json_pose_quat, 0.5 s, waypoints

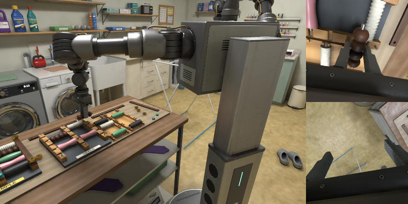R 339 -187 453, 0 0 -100, 0 100 0, 110. L 380 607 101, -2 5 -100, 89 45 1, 28. Base. Camera -610 589 582, 85 -34 -40, -36 -93 1
{"right": {"position": [0.339, -0.187, 0.453], "rotation": [0.001, 0.000, 1.000, 0.001], "gripper": 0.110}, "left": {"position": [0.380, 0.607, 0.101], "rotation": [0.019, -0.522, -0.852, -0.015], "gripper": 0.028}, "base": [0.000, 0.000, 0.000]}

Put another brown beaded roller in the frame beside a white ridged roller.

{"left": {"position": [0.339, 0.643, 0.079], "rotation": [0.036, -0.522, -0.852, -0.024], "gripper": 0.000}}
